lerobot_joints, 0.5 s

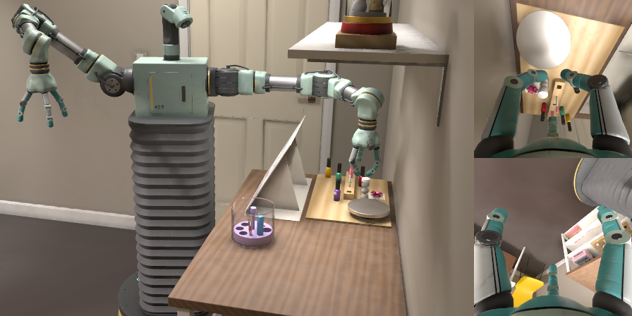R joints -8 129 12 118 -80 88 94, 354 -381 329, 0 0 -100, 0 100 0, 142, tips 0 -82 147, 71 41 147, -71 41 147. L joints 97 85 -99 69 -122 106 -113, 368 680 154, 1 -1 -100, 43 -90 1, 80, tips 0 23 147, 16 -10 147, -89 -51 135. Torso joints 374. Base. Camera 1986 242 730, -95 1 -31, 0 100 1
{"right_j1.pos": -8.3, "right_j2.pos": 128.9, "right_j3.pos": 11.9, "right_j4.pos": 117.9, "right_j5.pos": -80.3, "right_j6.pos": 87.9, "right_j7.pos": 94.2, "right_grip.pos": 100, "right_thumb_x.pos": 0.0, "right_thumb_y.pos": -81.8, "right_thumb_z.pos": 146.7, "right_index_x.pos": 70.7, "right_index_y.pos": 40.8, "right_index_z.pos": 146.7, "right_middle_x.pos": -70.7, "right_middle_y.pos": 40.8, "right_middle_z.pos": 146.7, "left_j1.pos": 96.5, "left_j2.pos": 84.8, "left_j3.pos": -98.9, "left_j4.pos": 69.5, "left_j5.pos": -121.6, "left_j6.pos": 105.8, "left_j7.pos": -113.4, "left_grip.pos": 56, "left_thumb_x.pos": 0.0, "left_thumb_y.pos": 22.8, "left_thumb_z.pos": 146.7, "left_index_x.pos": 16.1, "left_index_y.pos": -9.7, "left_index_z.pos": 146.5, "left_middle_x.pos": -88.6, "left_middle_y.pos": -51.0, "left_middle_z.pos": 135.3, "t1.pos": 374.3, "forward.pos": 0.0, "left.pos": 0.0, "turn_left.pos": 0.0}

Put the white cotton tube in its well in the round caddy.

{"right_j1.pos": -8.5, "right_j2.pos": 128.9, "right_j3.pos": 12.0, "right_j4.pos": 117.8, "right_j5.pos": -80.3, "right_j6.pos": 87.9, "right_j7.pos": 94.1, "right_grip.pos": 100, "right_thumb_x.pos": 0.0, "right_thumb_y.pos": -81.8, "right_thumb_z.pos": 146.7, "right_index_x.pos": 70.7, "right_index_y.pos": 40.8, "right_index_z.pos": 146.8, "right_middle_x.pos": -70.7, "right_middle_y.pos": 40.8, "right_middle_z.pos": 146.8, "left_j1.pos": 95.0, "left_j2.pos": 96.2, "left_j3.pos": -99.2, "left_j4.pos": 72.6, "left_j5.pos": -121.4, "left_j6.pos": 103.3, "left_j7.pos": -148.9, "left_grip.pos": 56, "left_thumb_x.pos": 0.0, "left_thumb_y.pos": 23.2, "left_thumb_z.pos": 146.4, "left_index_x.pos": 16.2, "left_index_y.pos": -9.7, "left_index_z.pos": 146.5, "left_middle_x.pos": -88.2, "left_middle_y.pos": -51.2, "left_middle_z.pos": 135.1, "t1.pos": 374.3, "forward.pos": 0.0, "left.pos": 0.0, "turn_left.pos": 0.0}
